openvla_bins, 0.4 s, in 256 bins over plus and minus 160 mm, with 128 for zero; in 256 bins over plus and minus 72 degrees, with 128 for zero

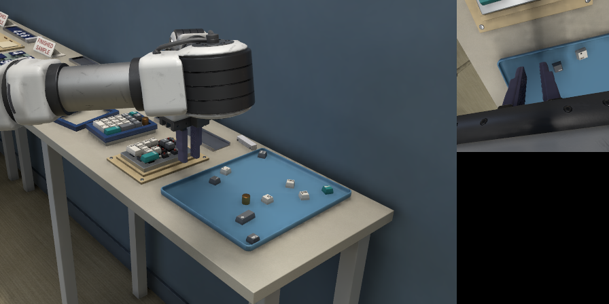R -80 4 1143, -3 89 45, 74 -28 61, 21. Base. Camera 593, 3 -89 -45

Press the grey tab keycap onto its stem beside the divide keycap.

175 163 62 128 127 128 49 128 128 128
